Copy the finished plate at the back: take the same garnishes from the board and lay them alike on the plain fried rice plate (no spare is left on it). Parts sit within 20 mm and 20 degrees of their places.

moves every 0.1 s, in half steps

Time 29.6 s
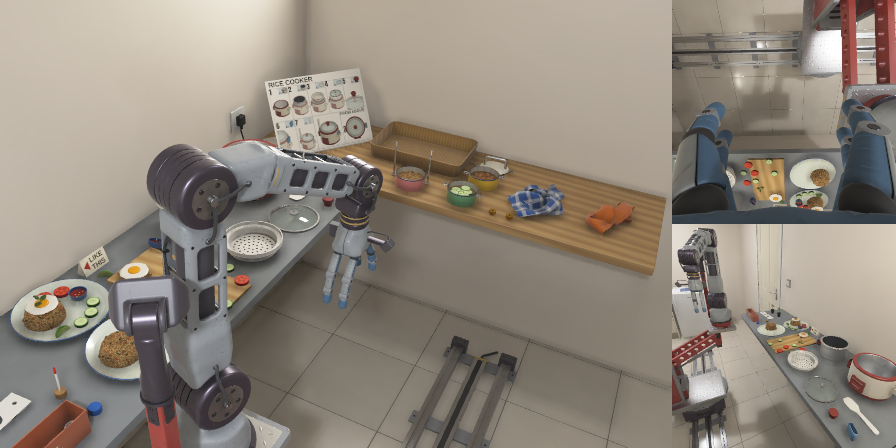C533 R516712526500600499455500411126t518426647i518574647m482574647r482426647e449620465

hold
B500498500
B500494500
B500488500
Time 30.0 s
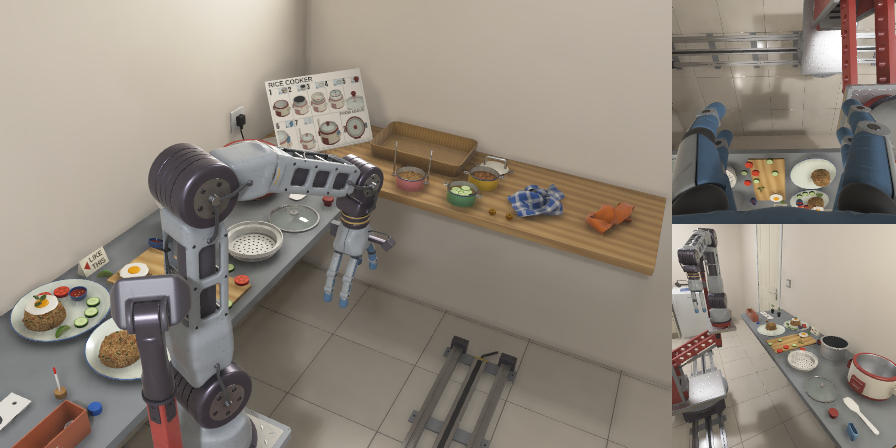C533 R517712527500600499455500411126t518426647i518574647m482574647r482426647e450620466

B500482500
B500475500
B500469499
B500463499
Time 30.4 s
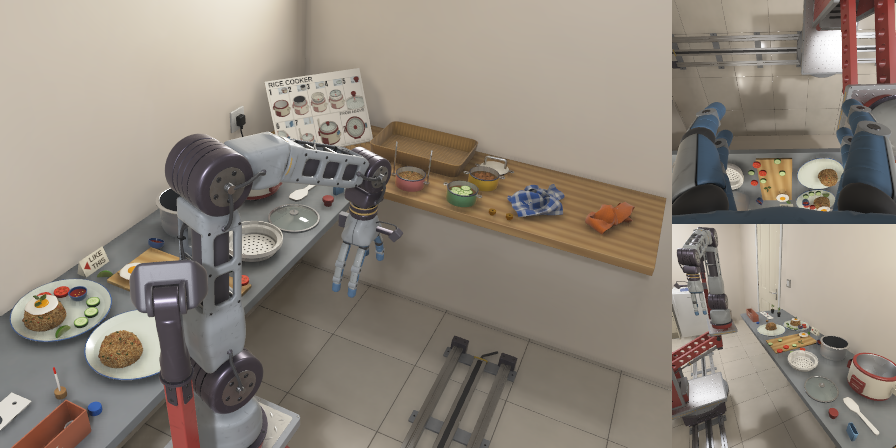C533 R522712537500600499455500411126t518426647i518574647m482574647r482426647e454620474

B499458499
B499453500
B500449500
B500445500
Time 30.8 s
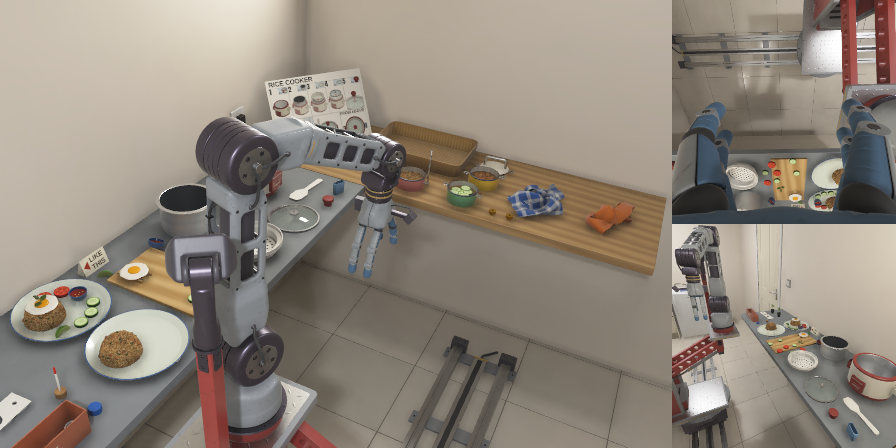C533 R531712555500600499455500411126t518426647i518574647m482574647r482426647e463620492

B500440499
B500436499
B500433499
B500430499
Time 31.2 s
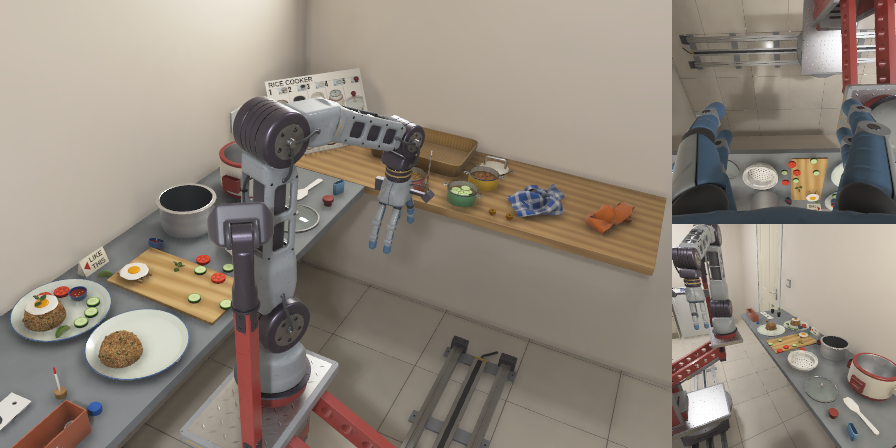C533 R544712579500600499454500411126t518426647i518574647m482574647r482426647e475620515

B500428499
B500426499
B500425499
B500424499
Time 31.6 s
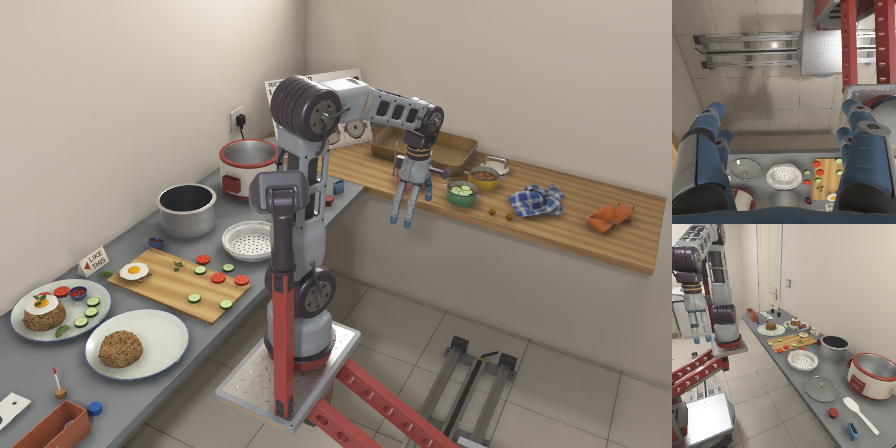C533 R559712607500600499454500411126t518426647i518574647m482574647r482426647e489620543

B500424499
B500424499
B500425499
B500426499
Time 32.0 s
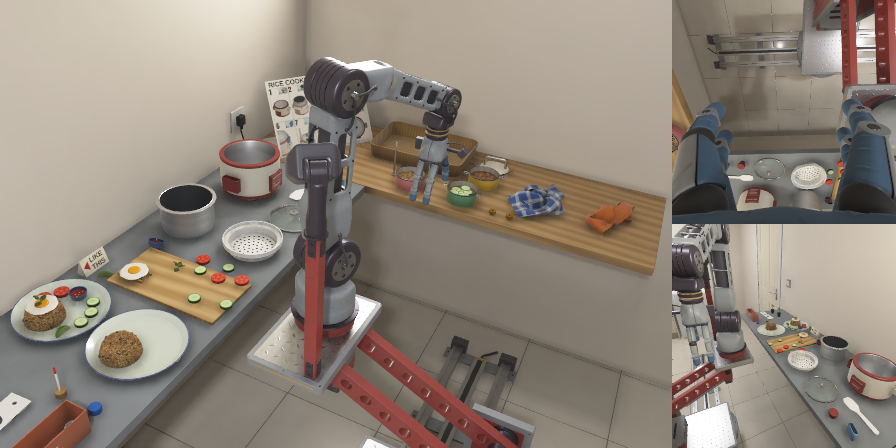C533 R574712636500600499454500411126t518426647i518574647m482574647r482426647e504620572

B500428500
B500430500
B501433499
B501436499
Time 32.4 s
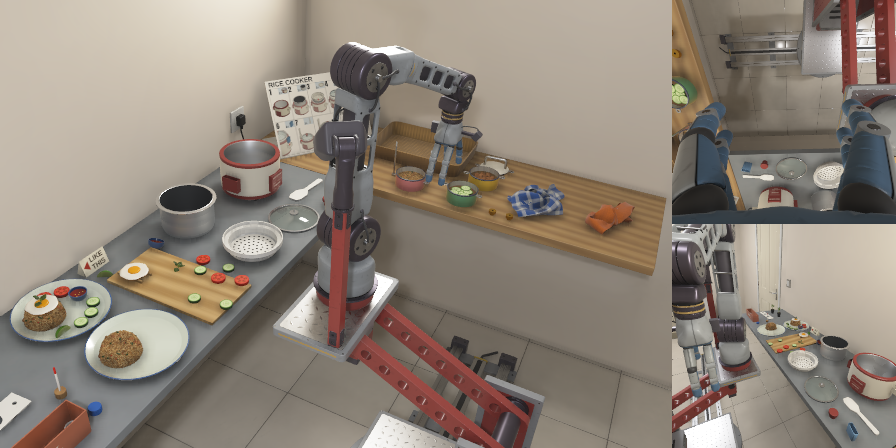C533 R587712662500600499454500411126t518426647i518574647m482574647r482426647e518620598

B500440499
B500444499
B500448499
B500453500
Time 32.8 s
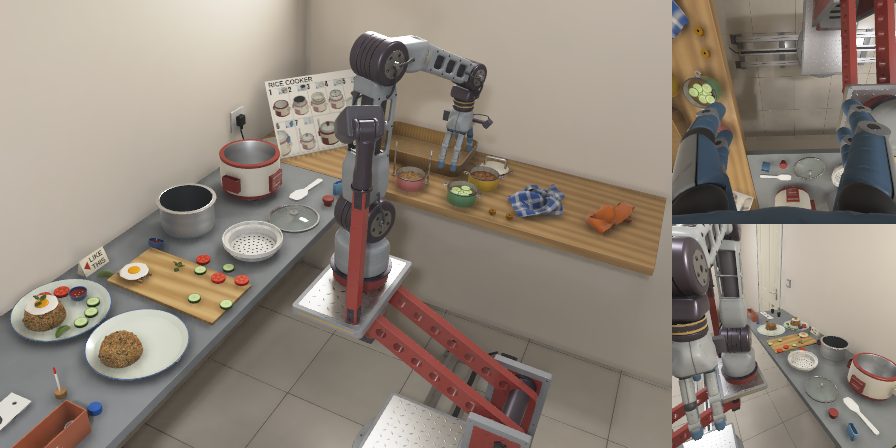C533 R598712682500600499454500411126t518426647i518574647m482574647r482426647e529620620

B501458500
B501464500
B500469499
B500475499
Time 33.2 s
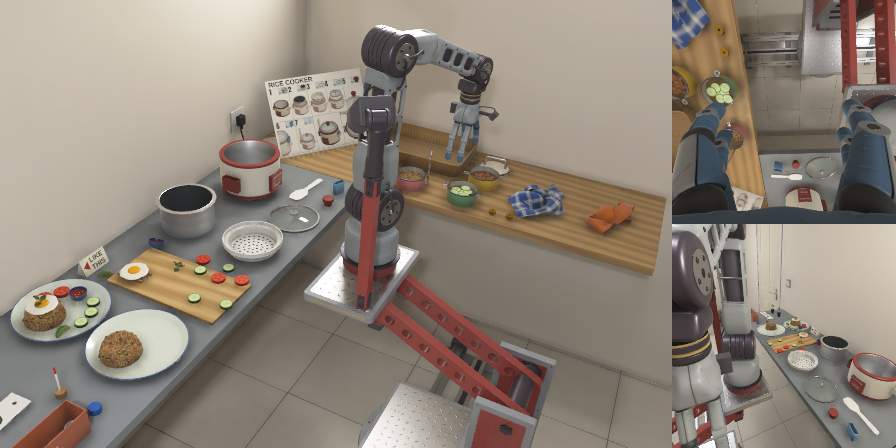C533 R605712695500600499453500411126t518426647i518574647m482574647r482426647e536620634

B500481500
B500487500
hold
hold
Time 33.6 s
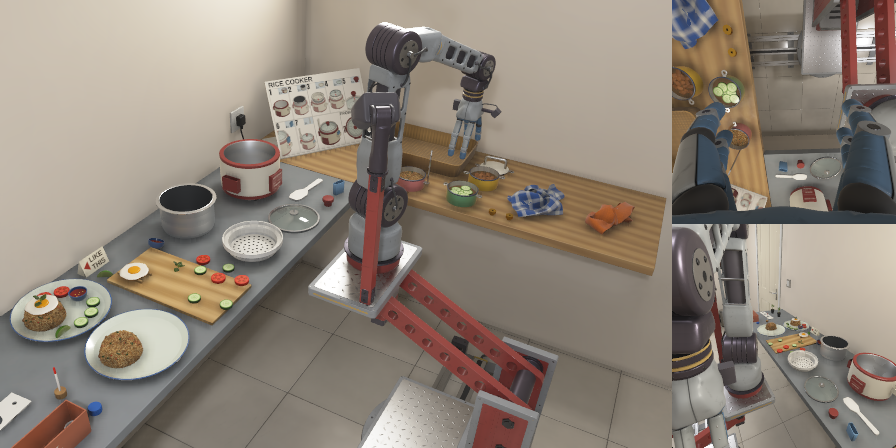C533 R607712699500600499453500412126t518426647i518574647m482574647r482426647e539620639

hold
hold
hold
R486500514500494500500t500502500i500498500m500498500r500502500
R471500529500486500500t500505500i500495500m500495500r500505500
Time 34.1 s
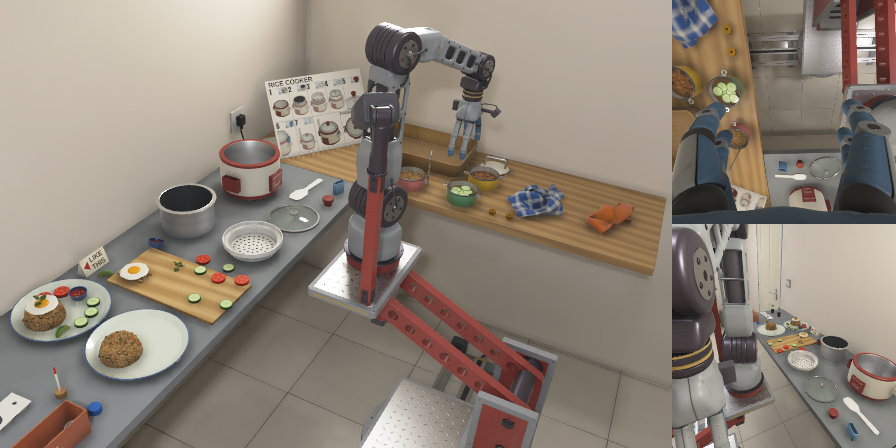C533 R606712700500600499455500411126t518427647i518573647m482573647r482427647e539620639

R451500547500478500500t500508500i500492500m500492500r500508500
R437500559500474500500t500510500i500490500m500490500r500510500
R419500567500468500500t500510500i500490500m500490500r500510500
R408500567502464501500t500508500i500490500m500490500r500510500
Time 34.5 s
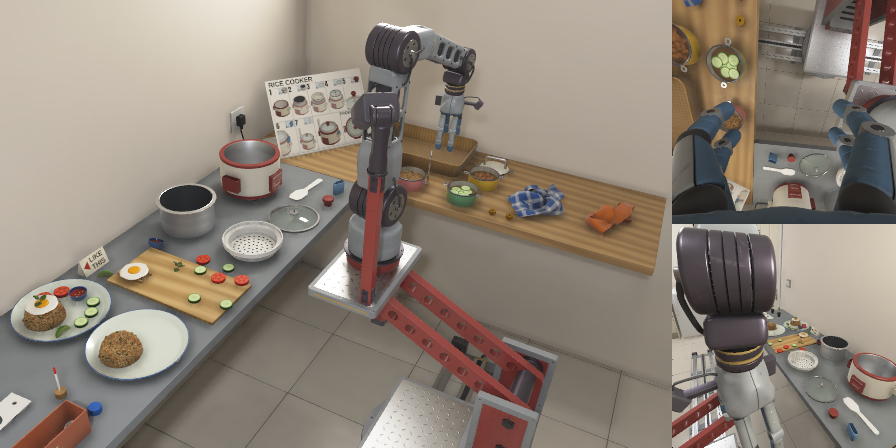C533 R593712712501600499472499404107t518439647i518561647m482561647r482439647e539620639

R399500563501462503500t500506500i500489500m500489500r500511500
R397500558501462503500t500505500i500489500m500489500r500511500
R394502550502462501500t500506500i500489500m500489500r500511500
R390502542502462501500t500507500i500489500m500489500r500511500
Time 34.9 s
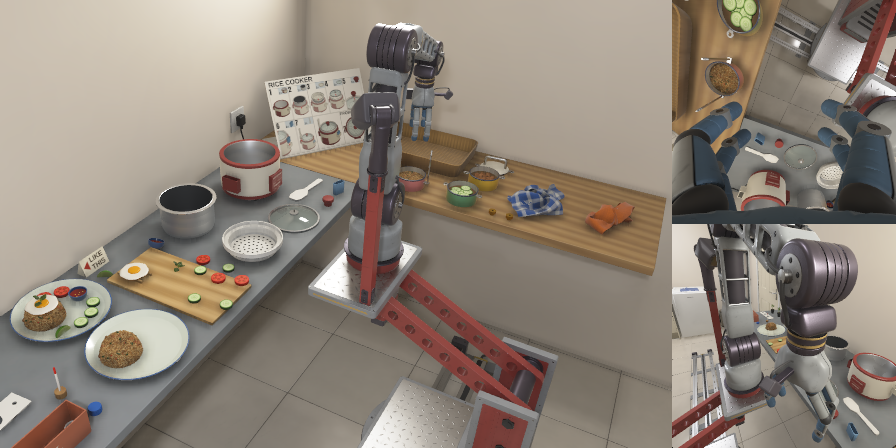C533 R571713724501600500500500400086t518446647i518548647m482548647r482452647e538620640

R386502536499462502500t500508500i500489500m500489500r500511500
R385502529499462502500t500508500i500489500m500489500r500511500
R384502520501462503500t500508500i500489500m500489500r500511500
R383502513501464503500t500508500i500489500m500489500r500511500
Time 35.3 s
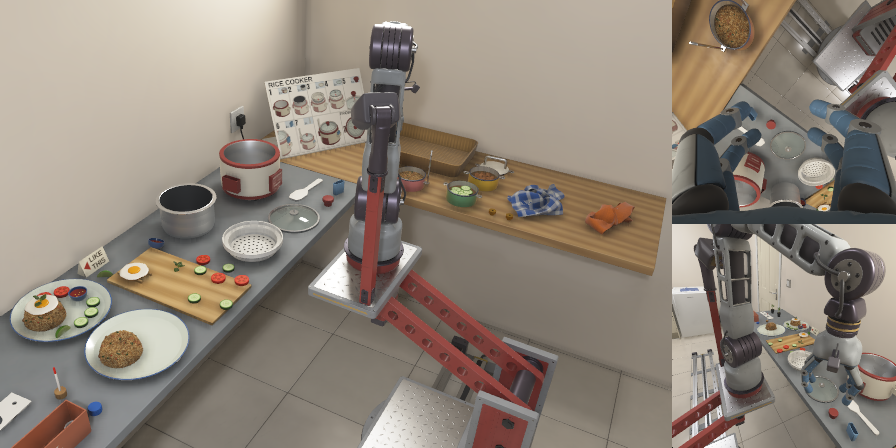C533 R547713730501600499527499404063t518457647i518535647m482535647r482465647e538620641

R381502506501464503500t500509500i500489500m500489500r500511500
R382504500501462503500t500510500i500494500m500494500r500506500
R383506491499462502500t500510499i500496499m500496499r500504499
R383508485499462502500t500507500
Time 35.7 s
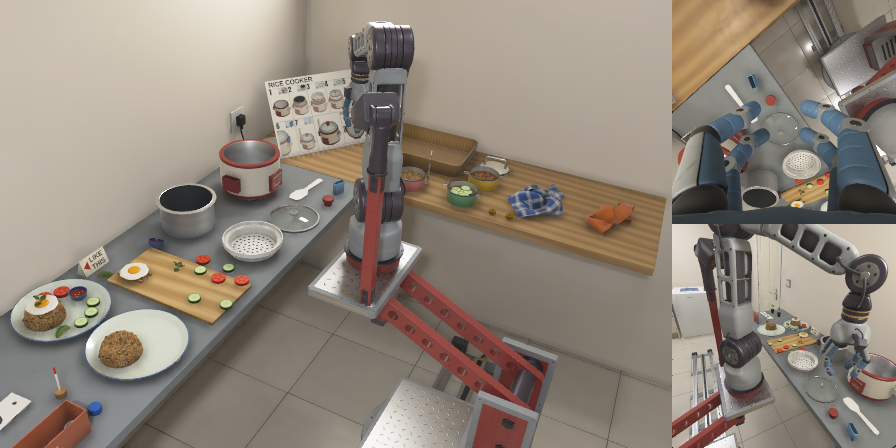C533 R522714730501600500552499414041t518468647i518526647m482526647r482474647e537620642

R384508477501464503500t500508498i500486496m500486496r500514496
R385508469501464503500t500501500i500499500m500499500r500501500
R388510463499464502500t500502500i500502501m500502501r500498501
R390512458499462502500t500501501
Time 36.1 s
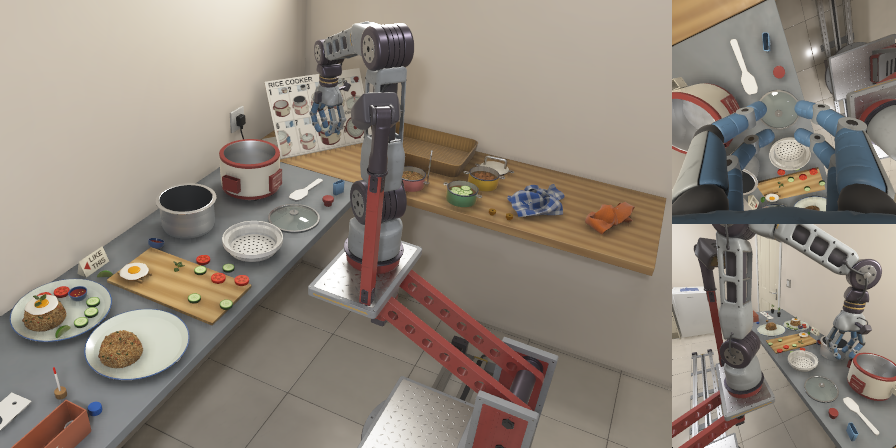C533 R501715725501600500570499429030t518474646i518520645m482520645r482480645e535621643

R393514450499464502500
R396516443499464502500
R400518438499464502500
R403520435499464502500
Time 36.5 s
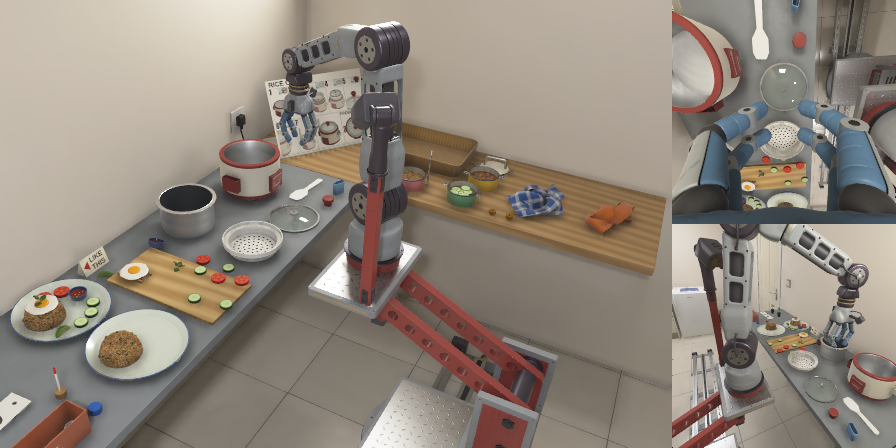C533 R476719713501600500588499453033t518475647i518524647m482524647r482476647e532621644

R408524428499466502500
R412526424499466502500
R418528419499466502500
R423532417499466502500
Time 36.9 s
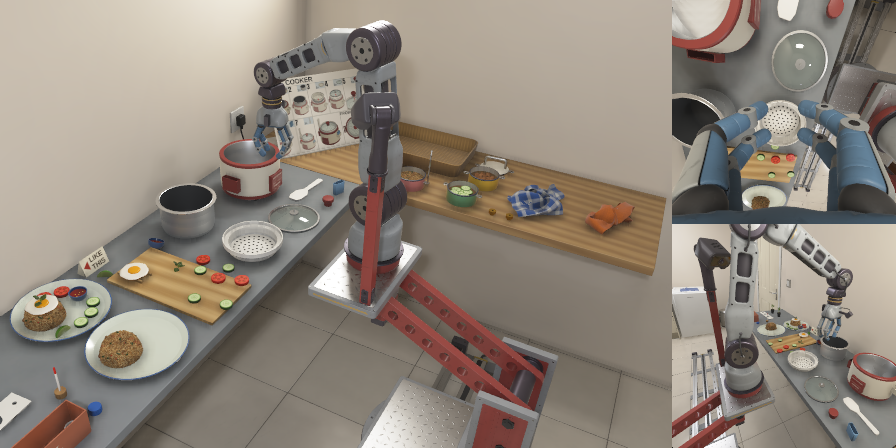C533 R458724697501600501597499476033t518475647i518524647m482524647r482476647e527621646

R428534412499466502500
R433538410497468501500
R438542408497468501500
R443544406499468502500
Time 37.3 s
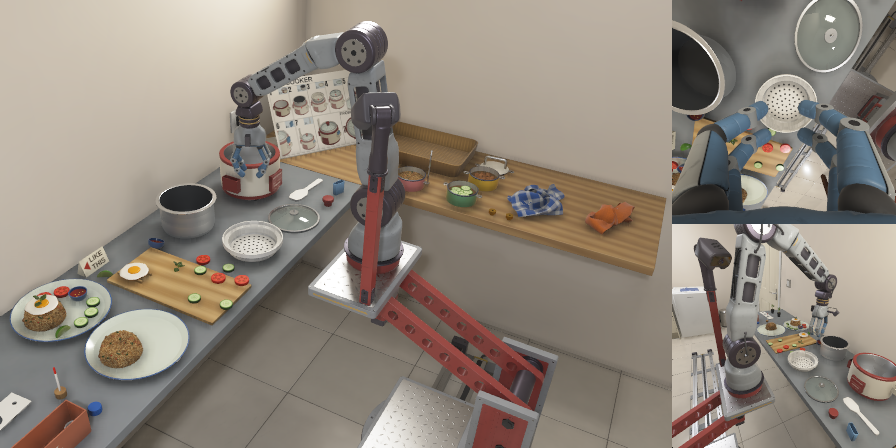C533 R443732678501600501600499500033t518475647i518524647m482524647r482476647e519622646

R448548404499470502500
R455552404497472501500
R459556404497472501500
R465560406499472502500
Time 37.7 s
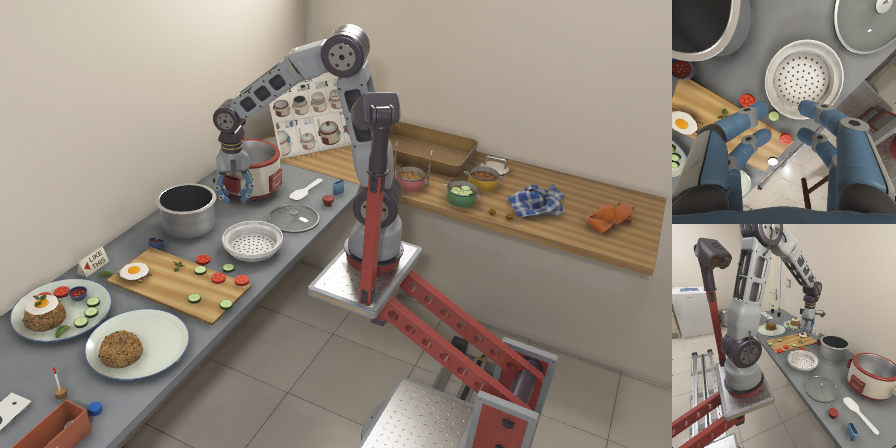C533 R433743658501600500598499522033t518475647i518524647m482524647r482476647e509624643

R469564406499472502500
R475568408497474501500
R478572409497476501500
R483576413500478500500
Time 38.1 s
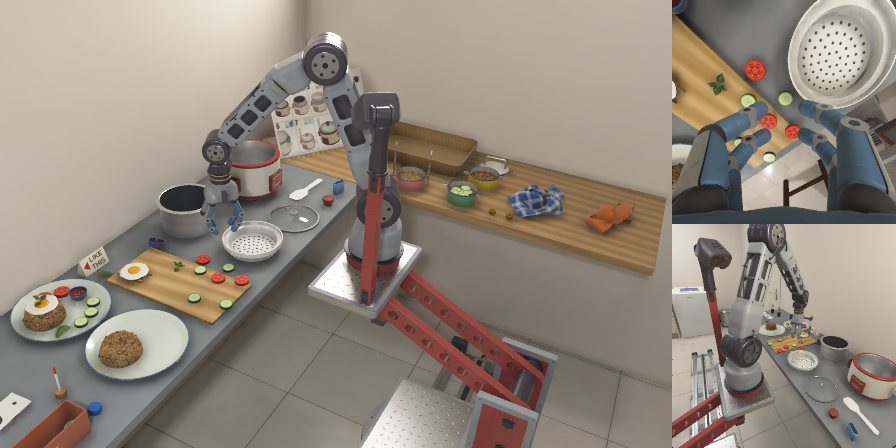C533 R428757638500600500592500540033t518475647i518524647m482524647r482476647e496629638

R487576421500480500500
R491574432497482501500
R494566446497486501500
R497556460499490502500
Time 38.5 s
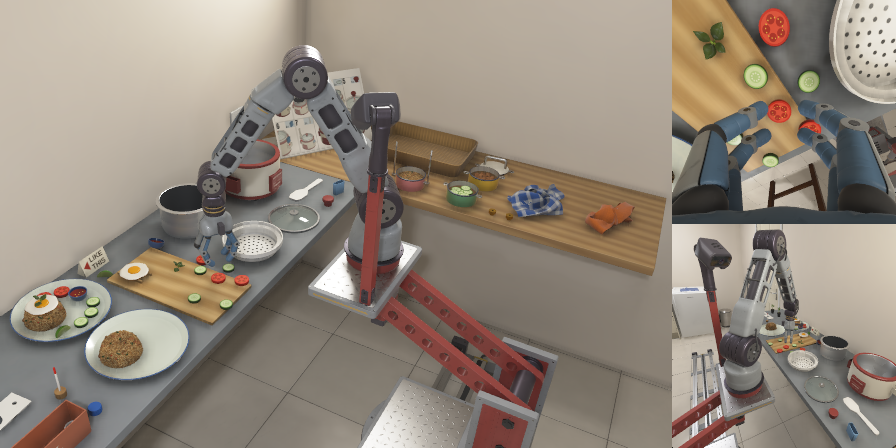C533 R426771624500600500586500551033t518475647i518524647m482524647r482476647e484635631

R497542475500494500500
R500528485500496500500
R500514494
hold
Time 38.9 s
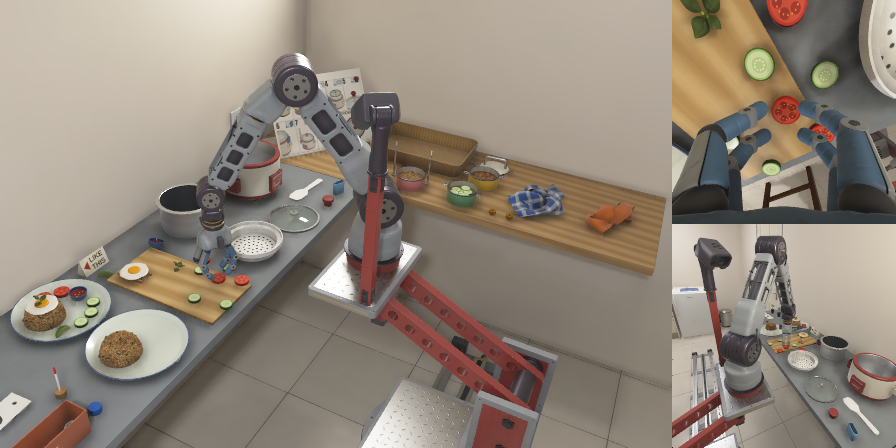C533 R425779619500600500584500555033t518475647i518524647m482524647r482476647e479638628

hold
R500500500
hold
R499504504
R500508506
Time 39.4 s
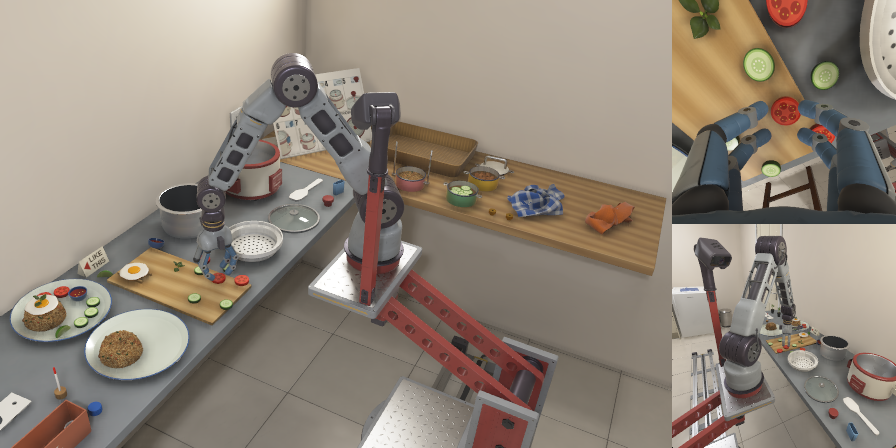C533 R425779619500600500584500555033t518475647i518524647m482524647r482476647e479638628

R499510508
R499508508
R497510507
R499510504
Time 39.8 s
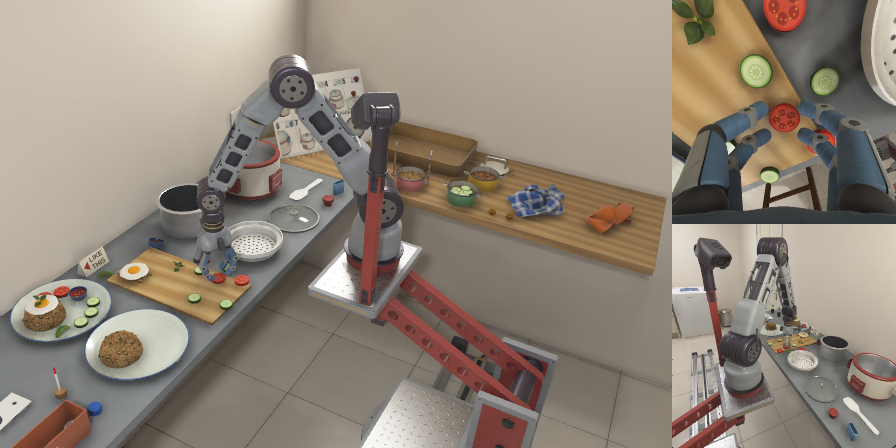C533 R425781621500600500584500555033t518475647i518524647m482524647r482476647e477639629

R500512500
R500510500
R500508500
R500504500
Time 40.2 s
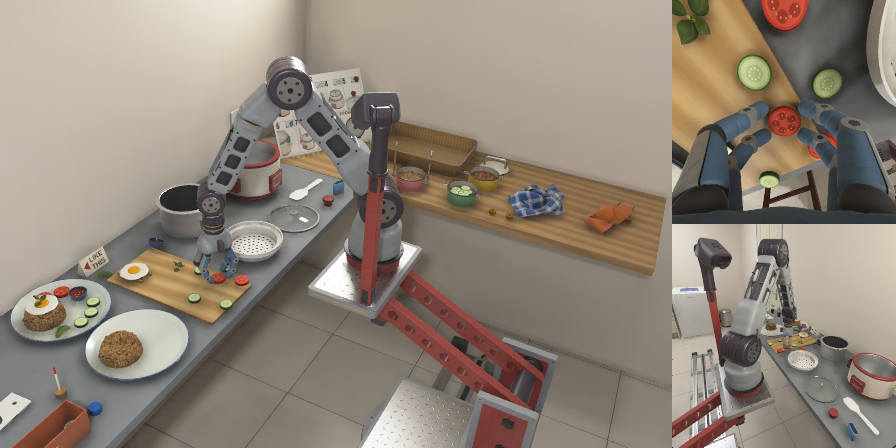C533 R425783621500600500584500555033t518475647i518524647m482524647r482476647e476641629

R500506500
R500506500
R500506500
R500506500
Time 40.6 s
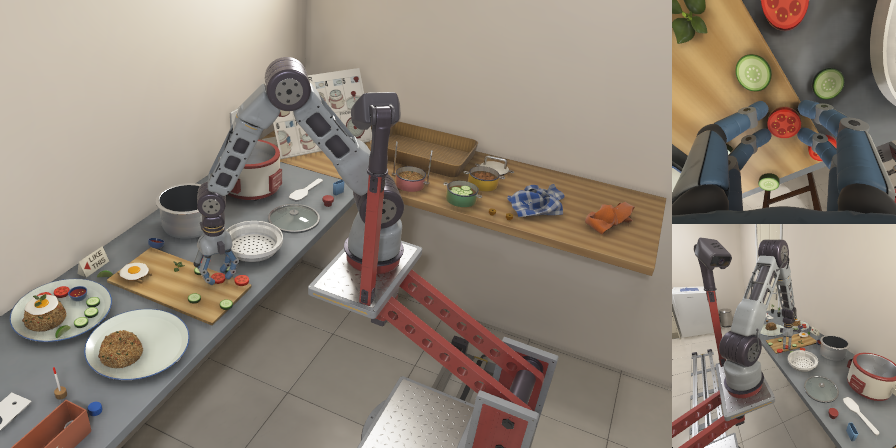C533 R425785621500600500584500555033t518475647i518524647m482524647r482476647e475641628

R500506500
R500506500
R500500500
Ri500501500
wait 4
Rt500503500i500498500m500498500r500502500
Rt500505500i500495500m500495500r500505500
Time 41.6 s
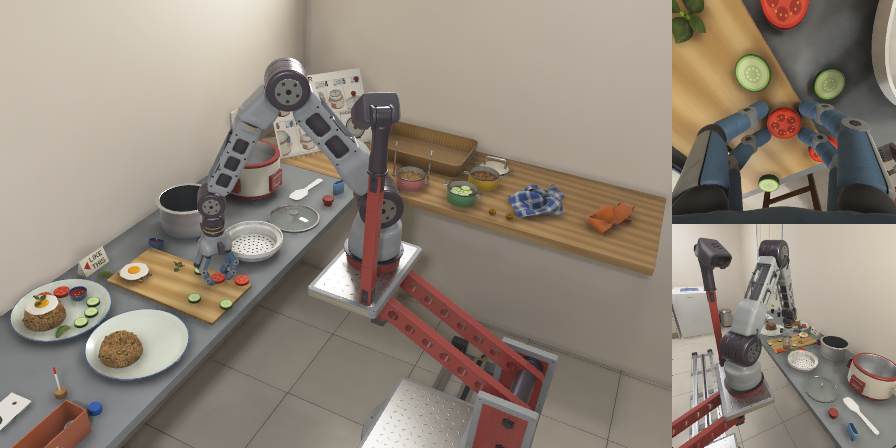C533 R425785621500600500584500555033t518476647i518525647m482524647r482476647e475641628

Rt500505500
Rt500505500i500495500m500499500r500501500
Rt500505500i500495500
Rt500501500i500499500m500497499r500503499
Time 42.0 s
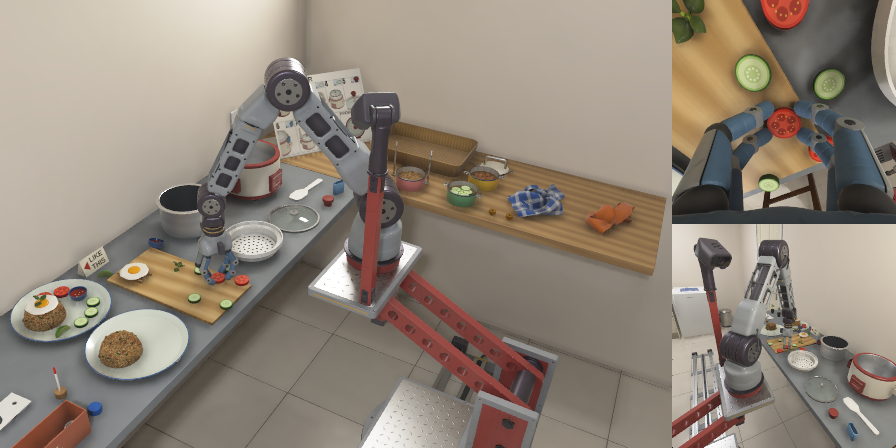C533 R425785621500600500584500555020t518483647i518519647m482523647r482477647e475641628

Rt500502499i500496499m500493498r500507498
hold
R500502500t500503499i500496499m500492498r500508498
hold
R500504500
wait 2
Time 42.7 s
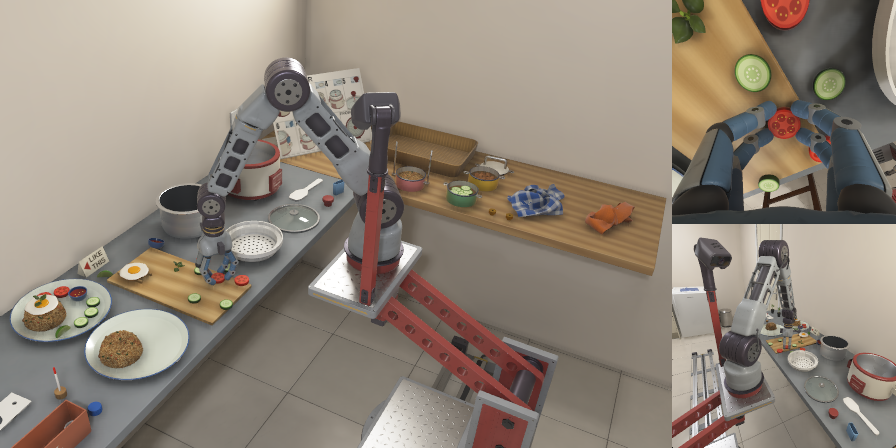C533 R425785621500600500584500554015t518485646i518516646m482521646r482479646e475641628

R500502500
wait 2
R500490500
R499478497
R486466486500498500500
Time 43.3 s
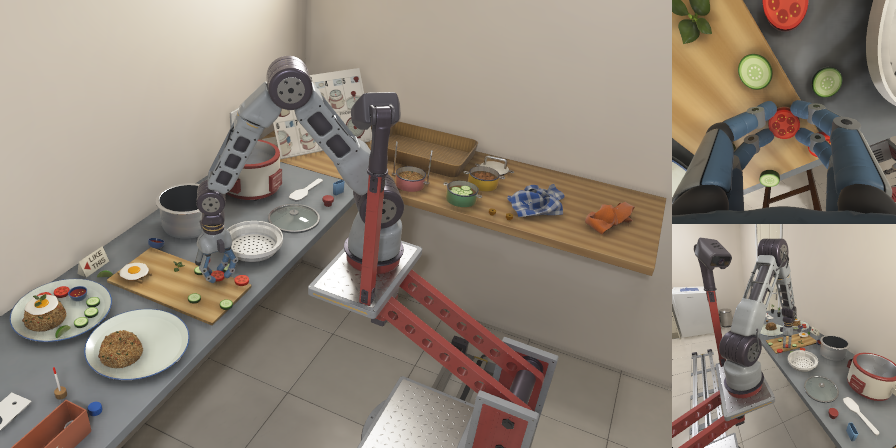C533 R425782621500600500584500555015t518485646i518515646m482521646r482479646e476640628

R469464470500496500500
R449468451500492500500
R436476435500490500500
R426486427500486500500
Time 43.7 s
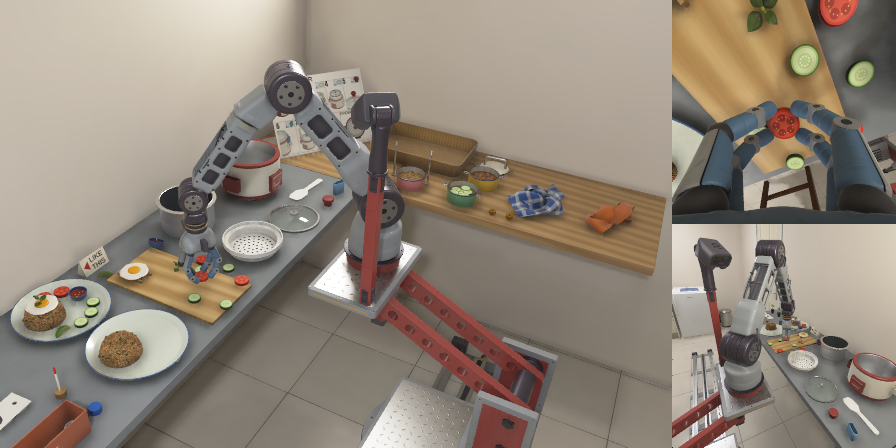C533 R413776610500600500580500560014t518485646i518515646m482521646r482480646e475641624

R423490424500484500500
R420496425498484499500
R421498423497486501500
R421500423499486502500
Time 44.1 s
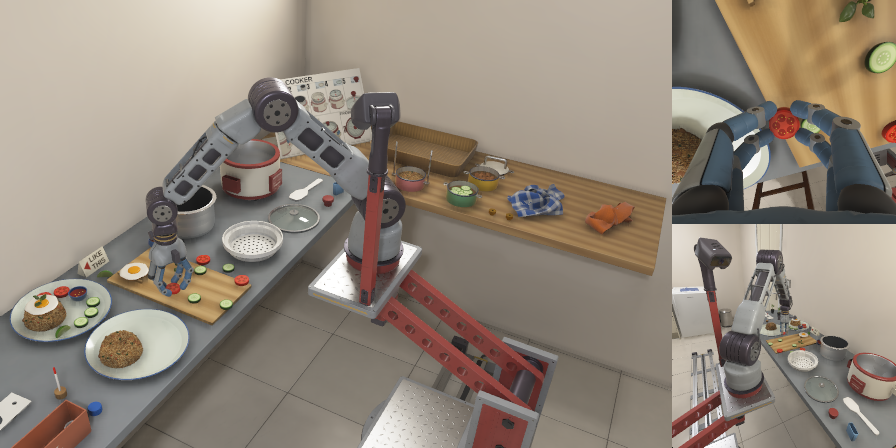C533 R397775594500600500573500568014t518485646i518515646m482521646r482480646e467650616

R423500424499484502500
R420502425500484500500
R422504425499484502500
R425510429499486502500
